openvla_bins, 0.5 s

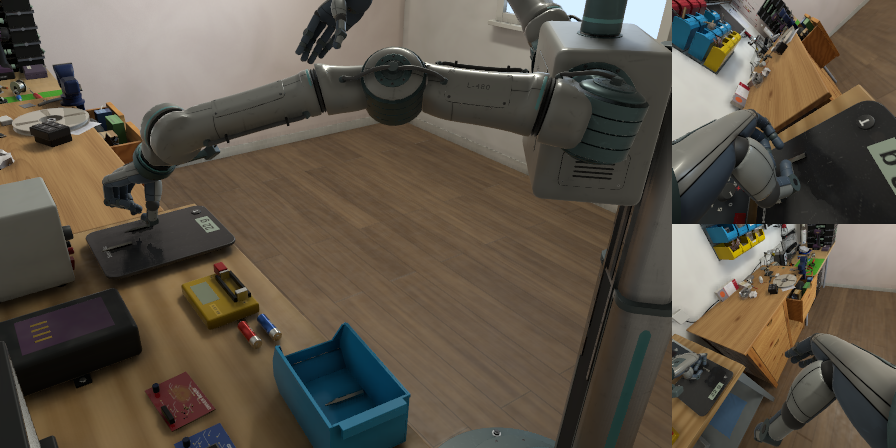R -33 -340 1133, -32 93 -19, -63 -6 77, 93, tips 15 -10 122, 21 103 119, 4 105 123, -13 105 119, -28 101 98. L -347 -6 1032, -15 90 41, 77 37 -52, 4, tips 17 -31 104, 18 -65 105, 6 -36 87, -8 -32 78, -18 -32 70. Camera 1407, 0 -88 -48

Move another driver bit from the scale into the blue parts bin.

128 128 128 128 128 128 255 128 128 128 128 128 128 128 128 128 128 128 128 128 128 128 129 145 136 126 130 121 13 128 128 128 128 128 128 128 128 128 128 128 128 128 128 128
